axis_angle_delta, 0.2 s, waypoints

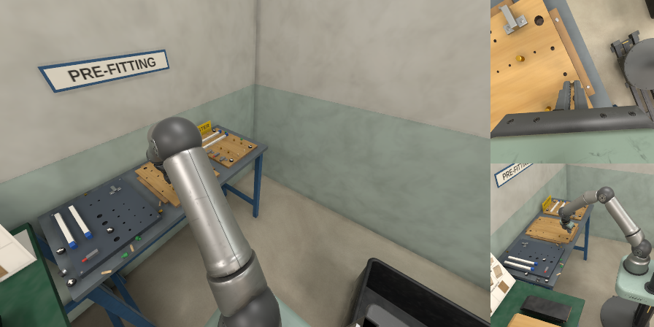R 576 -208 45, -9 -29 -95, -94 35 -2, 6. Base. Camera -14 84 673, 49 -60 -63, -78 -63 0

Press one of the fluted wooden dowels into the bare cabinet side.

position: 0.6 -3.9 -0.1; rotation: -0.93 0.37 0.00 19.5; gripper: 0.0
base: 0.0 0.0 0.0
